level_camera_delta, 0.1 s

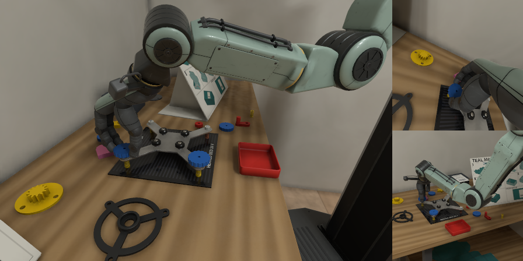R -156 257 390, 1 100 1, -86 0 52, 39, tips 20 27 148, 31 85 150, 8 85 149, -13 49 72. Camera 317, 1 48 88, 100 -2 0

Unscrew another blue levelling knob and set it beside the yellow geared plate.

R499500501499468501486t500518496i499493498m500492497r500501497
